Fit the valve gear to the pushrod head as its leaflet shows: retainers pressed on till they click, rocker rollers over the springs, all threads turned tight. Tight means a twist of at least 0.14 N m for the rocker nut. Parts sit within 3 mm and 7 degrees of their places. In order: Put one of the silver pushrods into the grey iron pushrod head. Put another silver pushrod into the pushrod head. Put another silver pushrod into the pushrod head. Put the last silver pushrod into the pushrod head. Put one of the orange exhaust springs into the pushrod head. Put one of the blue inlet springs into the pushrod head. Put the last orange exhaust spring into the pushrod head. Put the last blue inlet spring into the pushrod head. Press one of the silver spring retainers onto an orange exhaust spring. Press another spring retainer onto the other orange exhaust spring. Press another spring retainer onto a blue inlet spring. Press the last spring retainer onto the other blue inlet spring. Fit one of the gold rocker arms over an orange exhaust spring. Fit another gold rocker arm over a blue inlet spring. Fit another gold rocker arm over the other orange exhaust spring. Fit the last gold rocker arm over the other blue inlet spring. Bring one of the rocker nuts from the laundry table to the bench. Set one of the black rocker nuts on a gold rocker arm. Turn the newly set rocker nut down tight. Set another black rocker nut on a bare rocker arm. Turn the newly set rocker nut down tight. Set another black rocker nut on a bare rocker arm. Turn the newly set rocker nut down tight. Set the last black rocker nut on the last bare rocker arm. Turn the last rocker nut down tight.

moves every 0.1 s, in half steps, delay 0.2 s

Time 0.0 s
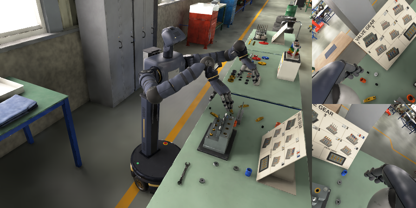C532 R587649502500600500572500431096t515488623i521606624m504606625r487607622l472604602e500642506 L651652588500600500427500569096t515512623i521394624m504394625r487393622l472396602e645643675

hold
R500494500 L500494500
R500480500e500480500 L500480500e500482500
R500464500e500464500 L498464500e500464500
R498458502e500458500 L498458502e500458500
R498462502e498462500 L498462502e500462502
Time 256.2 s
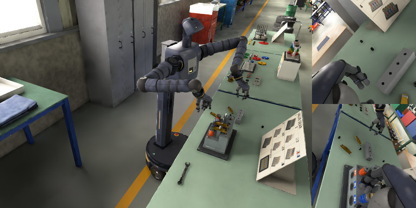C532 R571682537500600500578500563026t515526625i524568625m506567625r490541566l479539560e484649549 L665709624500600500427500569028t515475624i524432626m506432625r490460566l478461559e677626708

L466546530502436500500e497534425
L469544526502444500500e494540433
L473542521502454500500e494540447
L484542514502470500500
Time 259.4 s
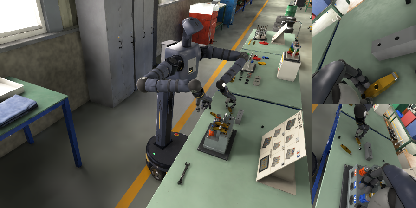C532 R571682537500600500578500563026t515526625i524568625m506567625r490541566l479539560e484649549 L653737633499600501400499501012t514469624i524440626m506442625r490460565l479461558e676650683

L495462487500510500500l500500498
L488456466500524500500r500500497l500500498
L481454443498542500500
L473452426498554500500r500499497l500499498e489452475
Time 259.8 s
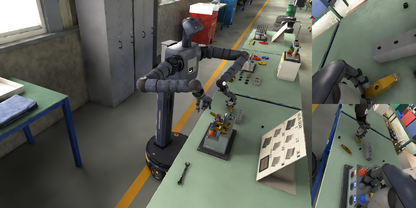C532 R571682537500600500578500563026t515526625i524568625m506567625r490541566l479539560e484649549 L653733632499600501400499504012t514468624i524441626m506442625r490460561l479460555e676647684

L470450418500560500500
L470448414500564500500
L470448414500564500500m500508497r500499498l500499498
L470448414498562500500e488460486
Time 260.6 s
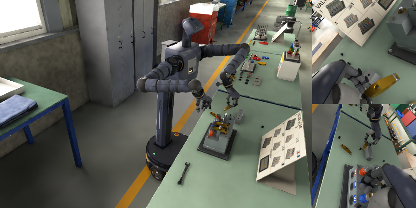C532 R571682537500600500578500563026t515526625i524568625m506567625r490541566l479539560e484649549 L640711597500600501439499580012t514469624i524441626m507442625r490458557l478458551e671629675

L472448414500562502500
L472448414498562502500
L472448414498560502500
L472450416498560502500
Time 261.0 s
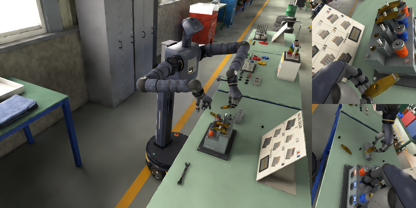C532 R571682537500600500578500563026t515526625i524568625m506567625r490541566l479539560e484649549 L633700578500600502484498599012t515468624i524441626m507442625r490457556l478458551e666624669

L474452418498560500500
L475468424498556500500
L478490435498548500500e452566432
L485516458498532502500
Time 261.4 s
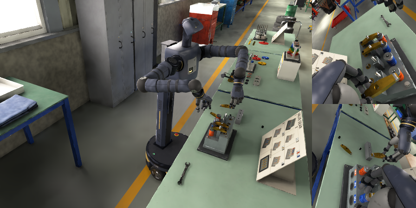C532 R571682537500600500578500563026t515526625i524568625m506567625r490541566l479539560e484649549 L627688559500600501530499595012t515468624i524441626m507442625r490457556l478458551e660631657

L494534483498514502500
L500526498498504500500
L502510502
hold
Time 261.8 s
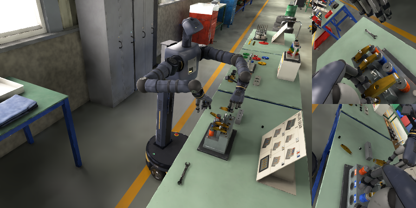C532 R571682536500600500578500563026t515526625i524568625m506567625r490541566l479539560e484649549 L623691549499600500553500585012t515468624i524441626m507442625r490457556l478458551e653643647

hold
L498504498498496502500
L500506496497492506500
L502508498497490506500
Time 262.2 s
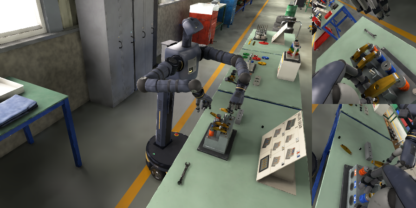C532 R571682537500600500578500563026t515526625i524568625m506567625r490541566l479539560e484649549 L623692549500600500553500585012t515468624i524441626m507442625r490457556l478458551e653644647

L500508498498492504500
L500512500
L500514500
L500518500
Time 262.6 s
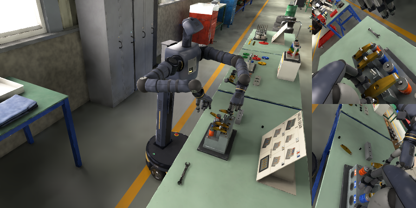C532 R571682537500600500578500563026t515526625i524568625m506567625r490541566l479539560e484649549 L623694549496600498547504588012t515468624i524441626m507442625r490457556l478458551e654645647

L500520500
L500522502
L500522502
L500512500
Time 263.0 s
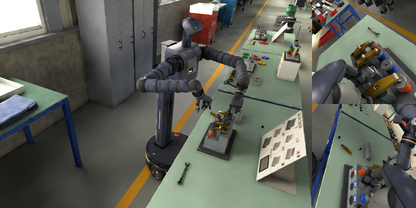C532 R571682537500600500578500563026t515526625i524568625m506567625r490541566l479539560e484649549 L623698549496600498547504588012t515468624i524441626m507442625r490457556l478458551e654648647

hold
hold
L500502500t503487496i498508497m499506497
Lt501495499i499503499m500502499
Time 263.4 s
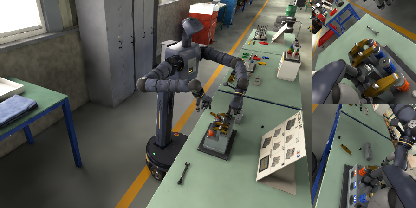C532 R571682537500600500578500563026t515526625i524568625m506567625r490541566l479539560e484649549 L623701549496600498547504588012t515468624i524441626m507442625r490457556l478458551e654649647

Lt500501500i500499500m500499500
Lt500502500i500498500m500498500
Lt500503500i500497500m500497500
L500500500t500504500i500496500m500496500
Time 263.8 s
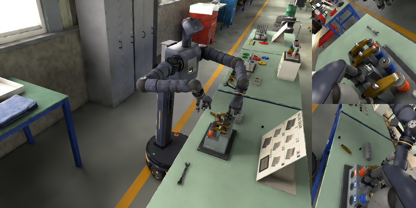C532 R571682537500600500578500563026t515526625i524568625m506567625r490541566l479539560e484649549 L623701549496600498547504588015t514471625i524439626m507441626r490457556l478458551e654649647

Lt500509500i500489500m500488500r500500503l500502504
Lt501506500i500491500r500501504l500501503
Lr500502507l501502506
Lr500501504
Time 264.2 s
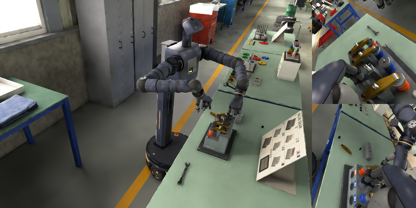C532 R571682537500600500578500563026t515526625i524568625m506567625r490541566l479539560e484649549 L623701549496600498547504588028t514476625i524432626m507433625r490458558l478460553e654650647

Lr499499503l500500503
Lr500500502l500500502
Lt500499500r500500502l500500502
hold
L500496500r500501501
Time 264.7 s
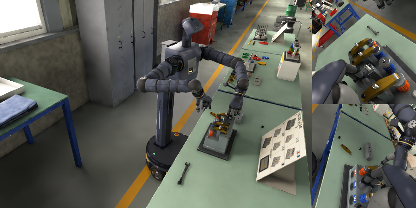C532 R571682537500600500578500563026t515526625i524568625m506567625r490541566l479539560e484649549 L623701549496600498547504588035t515478625i524429626m506428625r490459564l478460558e654649647

L500476500r500501501
Re502500500 L500456504e503470504
L499446526500506500500r500500501e518460518
L496448552500512498500e534468536
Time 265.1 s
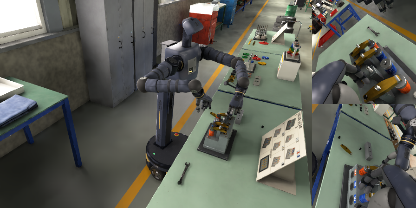C532 R571682537500600500578500563026t515526625i524568625m506567625r490541566l479539560e484649549 L623696549496600498547504588034t515477625i524429626m506428625r490460565l478461559e654646648

L492484582500520498500e548494552
L490526603502526498500e554512567
L489548611502530500500e552528571
L489552611502530500500e546532572
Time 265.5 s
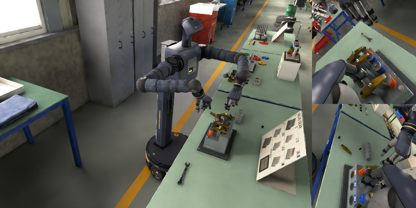C532 R571682537500600500578500563026t515526625i524568625m506567625r490541566l479539560e484649549 L622691562498600498557503582034t515477625i524428626m506428625r490460566l478461559e661642655

L488552613502530498500e540528573
L486554613502528498500e534532573
L487562605502526498500e525534563
L489574595502524498500e517540556
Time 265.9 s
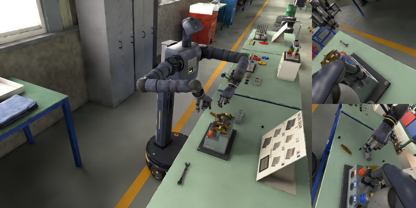C532 R571682537500600500578500563026t515526625i524568625m506567625r490541566l479539560e484649549 L619702587499600499574502567034t515477625i524428626m506428625r490460566l478461559e671648672

L492582568502520500500e509542539
L495586542502512500500
L498570520
L499550508500502500500
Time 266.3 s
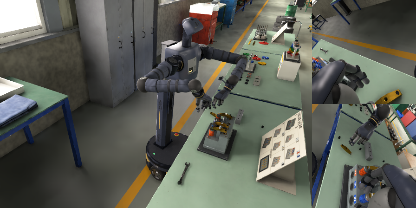C532 R571682537500600500578500563026t515526625i524568625m506567625r490541566l479539560e484649549 L617719605500600500584500555034t515477625i524428626m506428625r490460566l478461559e676656684

L500528504
hold
L500500500
hold
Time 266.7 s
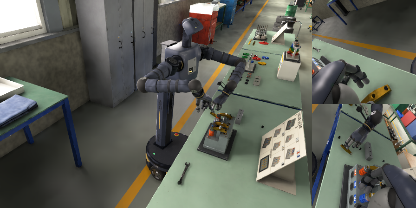C532 R571682537500600500578500563026t515526625i524568625m506567625r490541566l479539560e484649549 L617728607500600500585500553034t515477625i524428626m506428625r490460566l478461559e675663686

L500502498
L500512498500498500500
L502524498
L502530498500498500500
L500530500
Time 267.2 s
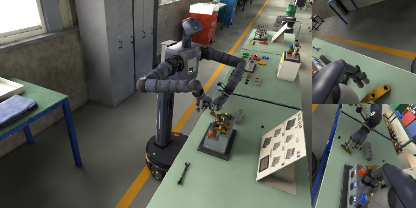C532 R571682537500600500578500563026t515526625i524568625m506567625r490541566l479539560e484649549 L617731606500600500584500554034t515477625i524428626m506428625r490460566l478461559e675665685

L500526500500498500500
L500522500
L500512500
hold
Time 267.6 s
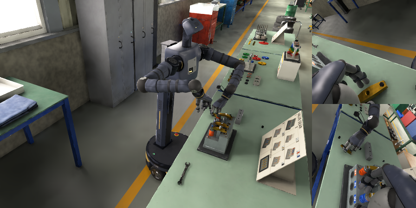C532 R571682537500600500578500563026t515526625i524568625m506567625r490541566l479539560e484649549 L618736606500600500583500555034t515477625i524428626m506428625r490460566l478461559e674667685

hold
Lt500495500i500505500m500505500
Li500506500
Lt500495500i500506500m500505500
Lt500495500i500506500m500505500
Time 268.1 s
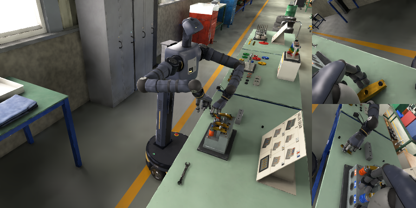C532 R571682537500600500578500563026t515526625i524568625m506567625r490541566l479539560e484649549 L618737606500600500583500555030t515475625i524431626m506430625r490460566l478461559e674668685

Lt500496500i500506500m500505500
Lt500496500i500506500m500505500
Lt500498500i500502500m500506500
Lt500496499i499503499m500502499
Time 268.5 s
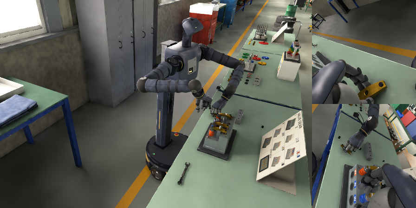C532 R571682537500600500578500563026t515526625i524568625m506567625r490541566l479539560e484649549 L617737606500600500583500555018t515470625i524438626m506436626r490460566l478461559e674668685

Lt501489497i499506498m500504498r500500498l501500499
Lt501483494i499508497m499506496r500500497l501500497
Lt501481494i499509497m499507497
Li498510497m499508497r500500497
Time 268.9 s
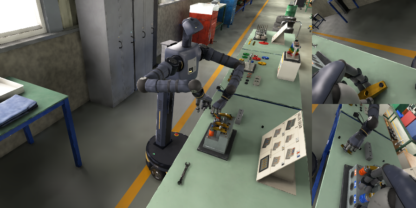C532 R571682537500600500578500563026t515526625i524568625m506567625r490541566l479539560e484649549 L618737606500600500583500555016t515470625i524439626m507438625r490460565l479461559e674668685

L498496500r500500497l500500498
L500492500t502483495l500500498
L500490500500502500500r500500497l501499498
L500494500500512500500l501499498e499494492
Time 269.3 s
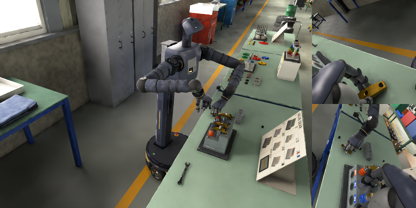C532 R571682537500600500578500563026t515526625i524568625m506567625r490541566l479539560e484649549 L617737606500600500583500555015t515469624i523439626m506438625r490460561l479461556e674668685

L500498500500524500500r500499497l500499498
L500500500500536500500
L500500500500546500500t502482494r500499498l500500498
L500498500500550500500
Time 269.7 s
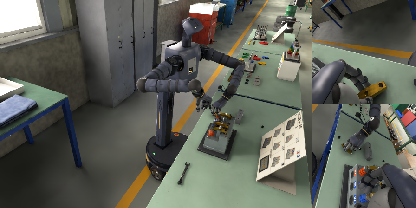C532 R571682537500600500578500563026t515526625i524568625m506567625r490541566l479539560e484649549 L618736606500600500590500544015t515469624i523439626m506438625r490459559l479459553e673668684

L500500500502550500500
L498500500500552500500r499499499l500499499e481498455
L498500500500552500500
L500498500500552498500
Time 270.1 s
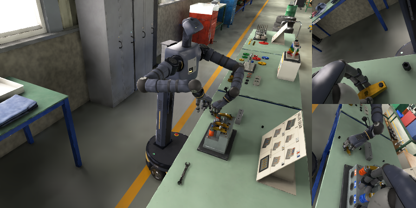C532 R571682537500600500578500563026t515526625i524568625m506567625r490541566l479539560e484649549 L617736606500600500600500507015t515469624i523439626m506438625r491459557l479460551e670670677

L500500500500552500500
L500498500500552500500
L500500502500552500500e475494457
L500500500500552498500
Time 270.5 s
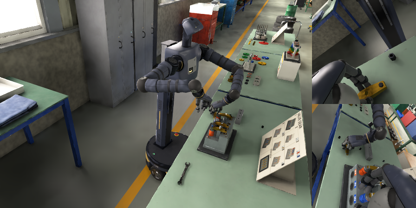C532 R571682537500600500578500563026t515526625i524568625m506567625r490541566l479539560e484649549 L617736606500600500594500467015t515469624i523439626m506438625r490458556l478459551e665670667

L500500500500550498500
L500498500500550500500
L500498500500552500500e474486463
L500500500500550498500
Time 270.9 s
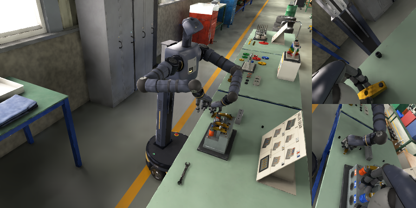C532 R571682537500600500578500563026t515526625i524568625m506567625r490541566l479539560e484649549 L617736606500600500574500433015t515469624i523439626m506438625r490458556l478459551e660669658

L500500500500546498500e477500475
L500498500500538500500e480514483
L500500502500526500500e487520494
L500504502500514500500e490522499
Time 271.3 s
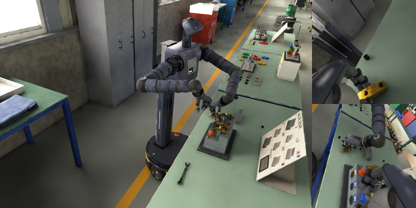C532 R571682537500600500578500563026t515526625i524568625m506567625r490541566l479539560e484649549 L617736606500600500545500410015t515469624i523439626m506438625r490458556l478459551e654667652

L500508500
L500508500
L500506500
hold
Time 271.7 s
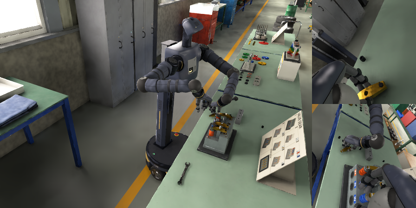C532 R571682537500600500578500563026t515526625i524568625m506567625r490541566l479539560e484649549 L617737606500600500536500407015t515469624i523439626m506438625r490458556l478459551e652671651

hold
Rt500499500m500501500 Lt502487496i499508497m500506497r500499499
Lt501496499i500503499m500502499r500499500
Lt500501500i500499500m500499500r500501500
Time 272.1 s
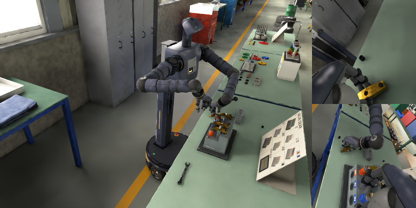C532 R571682537500600500578500563026t515526625i524568625m506567625r490541566l479539560e484649549 L617737606500600500536500407015t515469624i523439626m506438625r490458556l478459551e652672651

Lt500502500i500497500m500498500r500501500
Lt500503500i500496500m500496500
Lt500504500i500496500m500495500
Lt500506500i500492500m500493500r500501502l500501504
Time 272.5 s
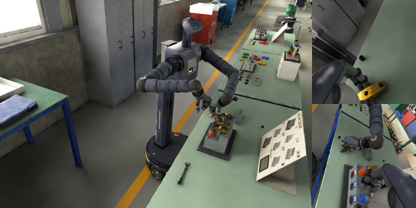C532 R571682537500600500578500563028t515525625i524568625m506568625r490541566l479539560e484649549 L617737606500600500536500407019t515471624i524437626m506437625r490458556l478458551e652672651

Lt500504500i500494500m500495500r500501506l500501503
Lr500501505l501502506
Ll500501503
R502500504 Lr500500502l500500503
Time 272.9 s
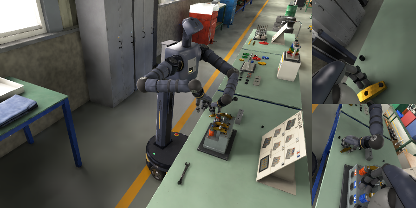C532 R571682537500600500578500563028t515525625i524568625m506568625r490541566l479539560e484649549 L617737606500600500536500407031t515477624i524430626m506430625r490460560l478460554e652672651

R512510518500492500500 Lr500500502l500500502
R524520535500482500500 L500496500r500500502
R540532553500470500500 L500478500r500500502l501500502
R552540569500462500500 L505456505500496500500r500500502
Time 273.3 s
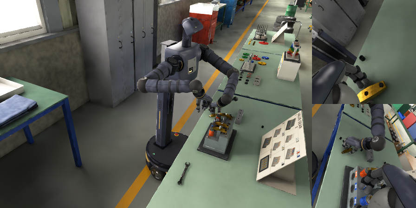C532 R573683540500600500575500566028t515525625i524568625m506568625r490541566l479539560e485649549 L617737606500600500536500407032t515477624i524429626m506429625r490460563l478460558e652672651

R561546582500456500500 L523446523500480500500r500500502l500500501e541460527
R564550590500452500500 L541444543500462500500e564456556
R567552593500452500500e593540477 L559446561500446500500e577470594
R567552593500452500500e603540482 L570450575500436500500e576480618
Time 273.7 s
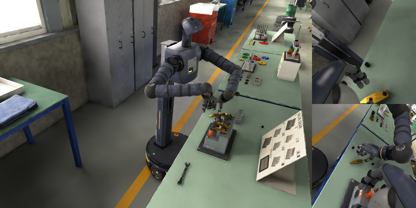C532 R585693555500600500551500586028t515525625i524568625m506568625r490541566l479539560e497655543 L620728609500600500546499411032t515477624i524429626m506429625r490460565l479460559e657667654

R567550593500452500500e612542491 L573452577502434502500e569478631
R565552592500452500500e619544502 L571452577502432502500e554476637
R565552592500450498500e621542513 L569452577500432500500e539476642
R565552592500450498500 L569454577500434500500e525482644
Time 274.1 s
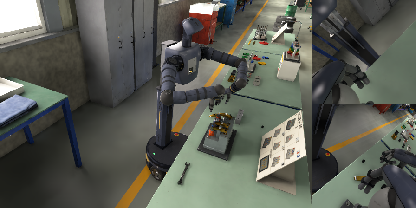C532 R600705576499600500516500599028t515525625i524568625m506568625r490541566l479539560e520665540 L636716625500600500582500442032t515477624i524429626m506429625r490460566l478461559e673661678

R566550590500452500500 L571454577502434502500e509486640
R564550590500454500500 L572452575502432502500
R557548581500458498500 L572454575500432500500
R546544568500464498500 L569454577500434500500
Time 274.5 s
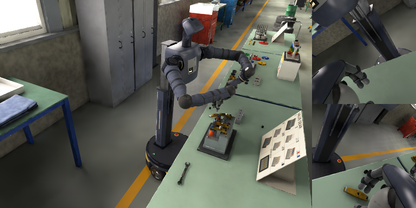C532 R615716596499600500478500598028t515525625i524568625m506568625r490541566l479539560e548674545 L652706642500600500600500491032t515477624i524429626m506429625r490460566l478461559e679656710

R529540542500476498500 L569452577500434500500
R512538518500490498500 L570452575500434500500
R503524504500498500500 L568452573502434500500
R500508500 L568454571502434500500
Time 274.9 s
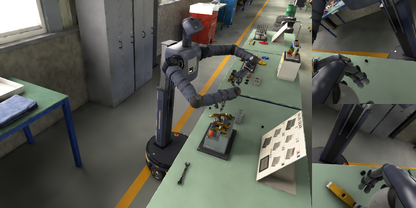C532 R623726609500600500456500590028t515525625i524568625m506568625r490541566l479539560e566679556 L668695659500600499591500542032t515477624i524429626m506429625r490460566l478461559e673652739

L564458568500440500500
L555464561500448498500
L543472545502460498500
L531480530500472500500
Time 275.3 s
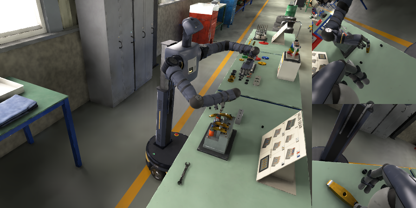C532 R624728609500600500456500590028t515525625i524568625m506568625r490541566l479539560e567681557 L682685675500600499561501580032t515477624i524429626m506429625r490460566l478461559e663648758

L516488514500486500500
hold
hold
hold
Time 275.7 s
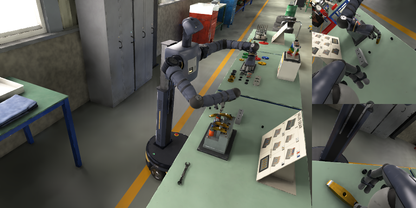C532 R624728609500600500456500590028t515525625i524568625m506568625r490541566l479539560e567681557 L688682681500600500545500589032t515477624i524429626m506429625r490460566l478461559e657647764

R500512498500502498500
R500526496498506498500
R500530496498506500500
R500528496500504500500
R500526498
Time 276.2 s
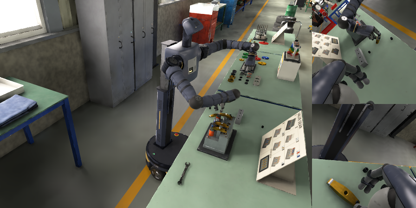C532 R624731609500600500458500591028t515525625i524568625m506568625r490541566l479539560e566682557 L688682681500600500546500589032t515477624i524429626m506429625r490460566l478461559e658647764

R500522500
R500514502
hold
hold
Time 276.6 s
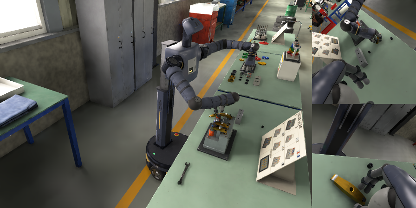C532 R624737608500600500459500591028t515525625i524568625m506568625r490541566l479539560e565684558 L688682681500600500546500589032t515477624i524429626m506429625r490460566l478461559e658647764

hold
Rt500506500i500495500m500495500
hold
Ri500495500m500495500
Rt500505500i500495500m500495500
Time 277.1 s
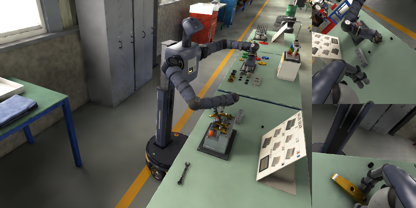C532 R624737608500600500459500591023t515528625i524566625m506566625r490541566l479539560e565685558 L688682681500600500546500589032t515477624i524429626m506429625r490460566l478461559e658647764

Rt500505500i500495500m500495500
Rt500500499i500500499m500495500
Rm500495500
Rt501507498i499496499m500498499
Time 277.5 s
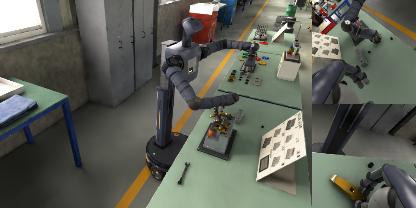C532 R624737608500600500459500591014t515532625i524562626m506560626r490541566l479539560e565685558 L688682681500600500546500589032t515477624i524429626m506429625r490460566l478461559e658647764

Rt501515497i499492499m500497498r500500497l500500498
Rt502521495i499490498m500495497
R498486500t502520494i499490497m499493496r500500497l501500497e501488492
R498462498i498489497m499492496r500500497l501500497
